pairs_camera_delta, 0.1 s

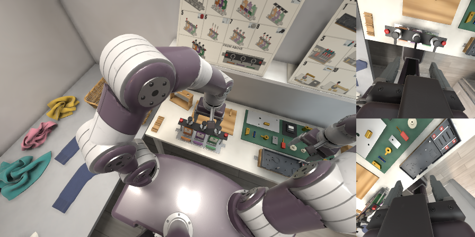R 524 139 618, 0 50 86, 59 70 -40, 74. L 120 13 614, 0 51 86, 94 30 -18, 80. Base. Camera 819, 0 -51 -86

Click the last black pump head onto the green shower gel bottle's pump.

done
